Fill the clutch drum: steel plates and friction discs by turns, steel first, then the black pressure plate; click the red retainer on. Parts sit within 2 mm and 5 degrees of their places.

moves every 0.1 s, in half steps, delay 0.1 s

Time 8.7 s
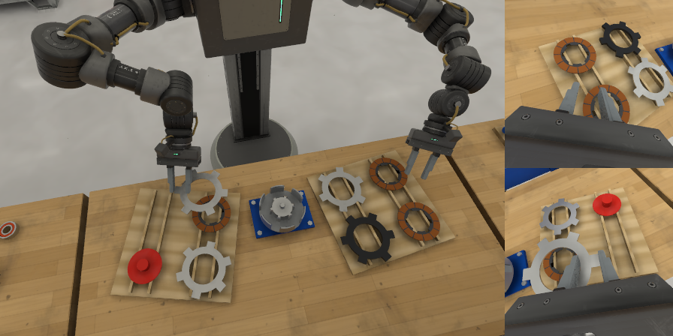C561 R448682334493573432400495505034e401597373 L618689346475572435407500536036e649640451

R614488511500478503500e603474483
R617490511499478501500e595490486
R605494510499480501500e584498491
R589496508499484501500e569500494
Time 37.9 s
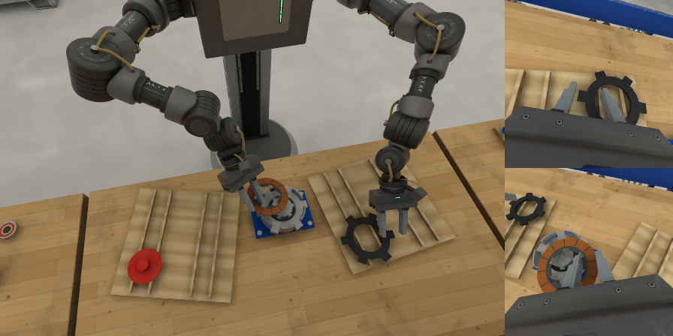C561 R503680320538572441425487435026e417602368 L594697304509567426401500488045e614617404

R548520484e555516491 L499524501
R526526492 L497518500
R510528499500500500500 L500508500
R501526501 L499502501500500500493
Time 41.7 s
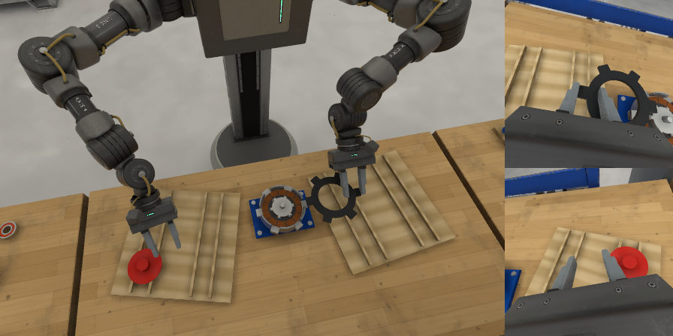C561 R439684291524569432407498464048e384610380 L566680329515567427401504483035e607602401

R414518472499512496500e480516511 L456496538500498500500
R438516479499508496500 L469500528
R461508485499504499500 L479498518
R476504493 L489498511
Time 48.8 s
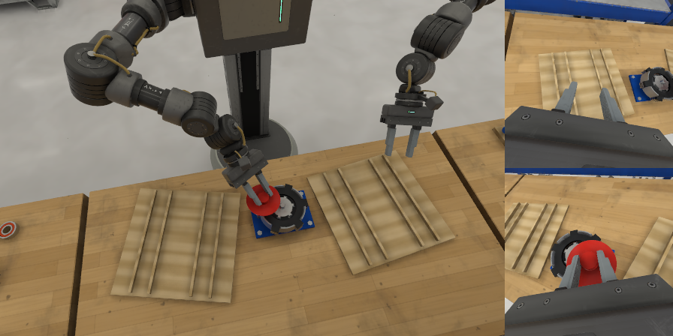C561 R508680325548568445424501435031e417605367 L595663349493571430401500510043e645599439

R548522495
R525526497
R508524500
R501522499
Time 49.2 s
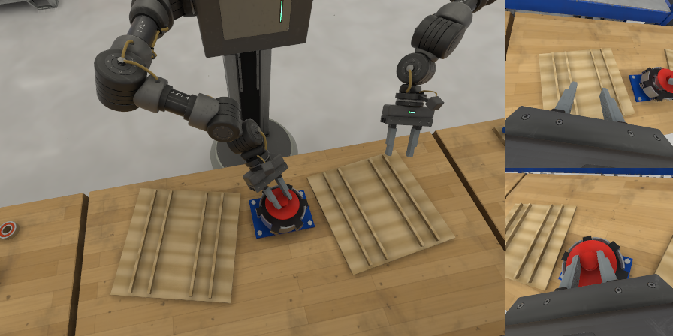C561 R519684324548568444424500435031e429608366 L595663349493571430401500510043e645599439

R499520501
R499518501499500501500
R500520500
R500520500
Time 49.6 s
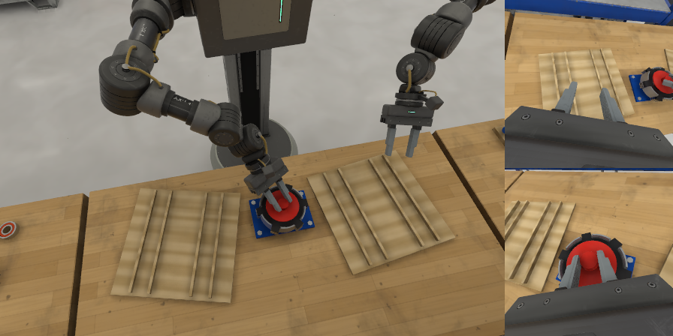C561 R519688324548568444424500435031e429611365 L595663349493571430401500510043e645599439

R500520500
R500526500
R500532500
R500538500
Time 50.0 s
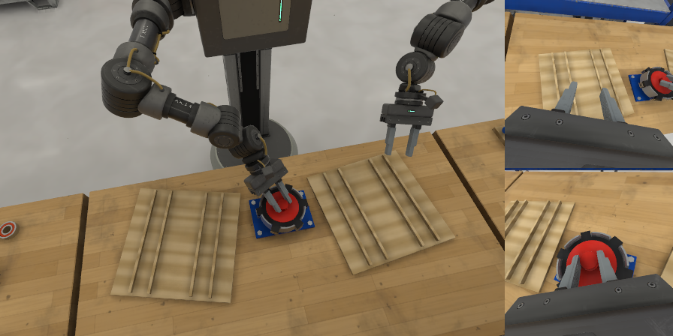C561 R520689324548566443424500435031e429614365 L595663349493571430401500510043e645599439

hold
R500536500
R500522500
R500508500
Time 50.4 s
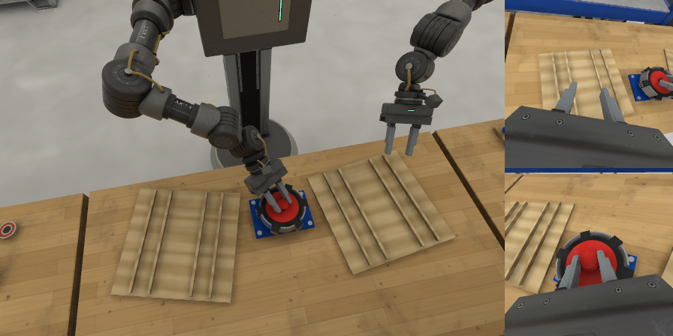C561 R520690324548565442423500436031e429615365 L595663349493571430401500510043e645599439

R500500500
R500494500
R501492499 L500498500
hold
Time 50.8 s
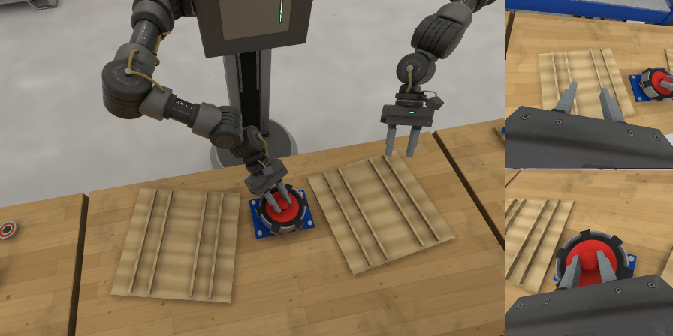C561 R520690324547568443424500436031e429613365 L595663349493571430401500510043e645599439

hold
hold
R500498500500500500500
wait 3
R500500500
hold
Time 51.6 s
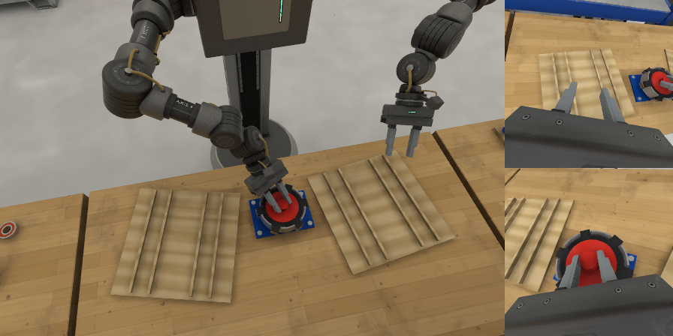C561 R520690324547568444424500435031e430613365 L595663349493571430401500510043e645599439

hold
hold
R500500500500500500518
hold
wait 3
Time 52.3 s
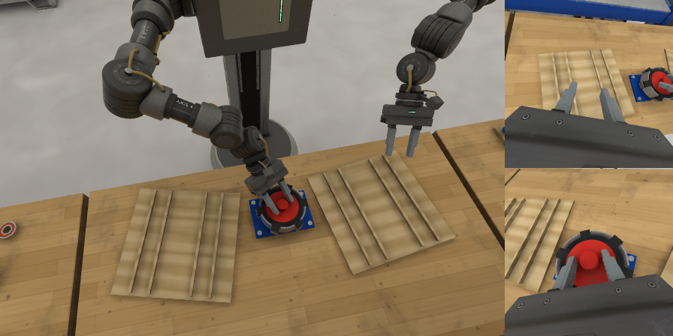C561 R520690324547568444424500435049e430613365 L595663349493571430401500510043e645599439

R499484501
R497460503499500499500
R490434507
R477422517501500501500
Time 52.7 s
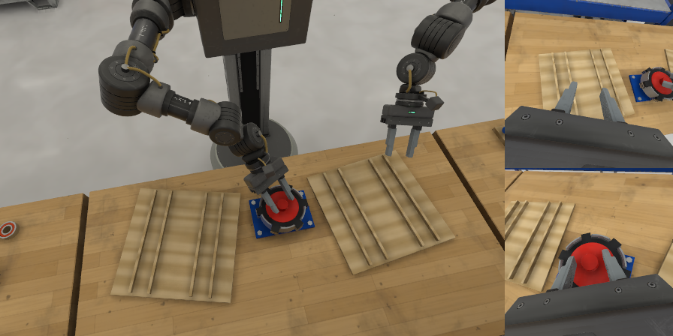C561 R519685324547568444424500435049e429611365 L595663348493571430401500510043e645599439

R462418526503500503500
R450422535504500501500e450430518
R439434540504500501500
R432444544503500503500
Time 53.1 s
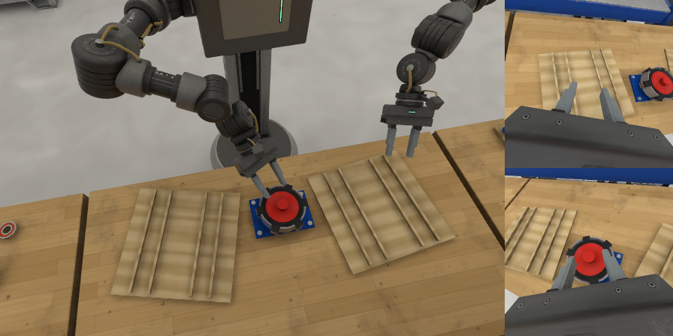C561 R512670329547569445424500435049e422599367 L595663349493571430401500510043e645599439

R436460543503500503500
R447472538
R467486524
R486494511501500501500
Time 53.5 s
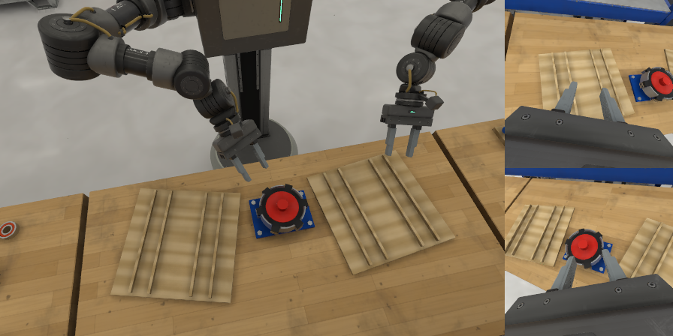C561 R500662337546570445424500435049e411591372 L595663349493571430401500510043e645599439

hold
hold
hold
hold
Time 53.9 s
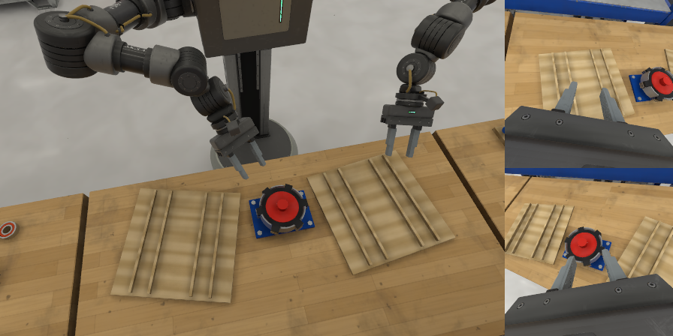C561 R499662338546571446424500435049e409590373 L595663349493571430401500510043e645599439

hold
R499500499
hold
hold
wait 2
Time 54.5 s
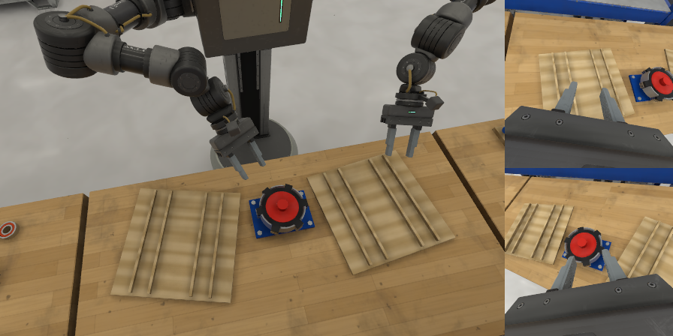C561 R499662338546571446424500435049e409590373 L595663349493571430401500510043e645599439

hold
hold
hold
hold
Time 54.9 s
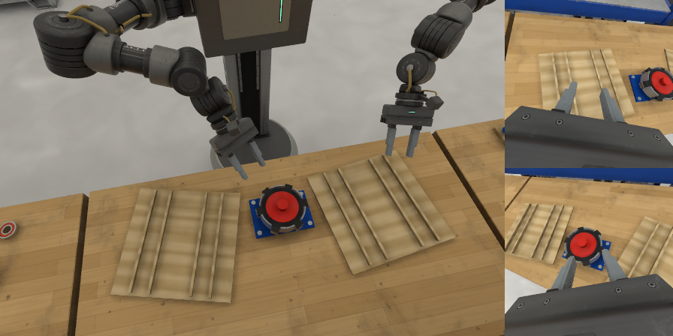C561 R499662338546571446424500435049e409590373 L595663349493571430401500510043e645599439

hold
hold
hold
hold
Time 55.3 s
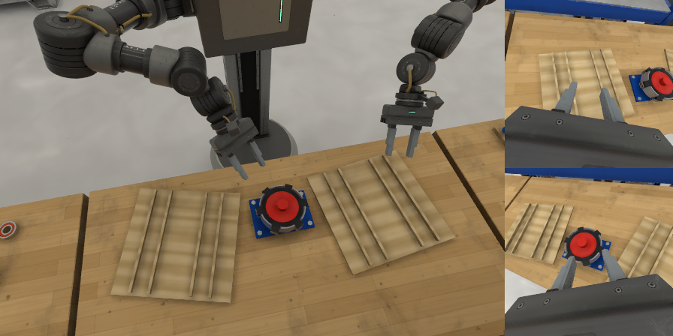C561 R499662338546571446424500435049e409590373 L595663349493571430401500510043e645599439

done
